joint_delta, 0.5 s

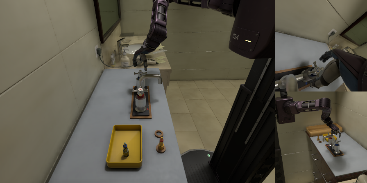R joints 107 47 -137 124 -130 81 -41, 441 -249 1008, 0 0 -100, 62 -79 0, 64, tips 13 0 105, 20 76 106, 5 78 105, -8 34 55, -18 33 50. Torso joints 783. Base. Camera 504 477 1321, -5 -84 -54, -100 8 -3

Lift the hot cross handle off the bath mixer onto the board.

R535220474445655447654478t500517500i500492500m500490500r500500498l500500499 B500500500
